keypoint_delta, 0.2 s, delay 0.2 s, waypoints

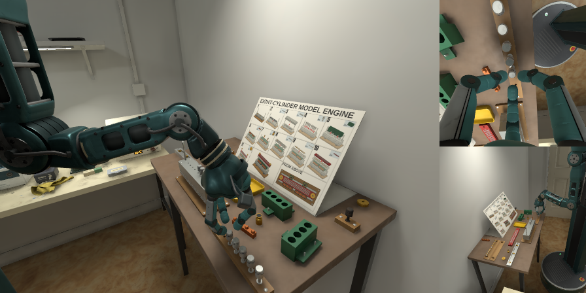R -4 318 347, 0 100 1, -98 0 19, 20, tips 0 -19 152, 16 9 152, -16 9 153. Base. Camera 395, -3 37 93, 100 7 0

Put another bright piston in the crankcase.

R500510501506500499494500501t500497500i503502500m497502500 B499500500
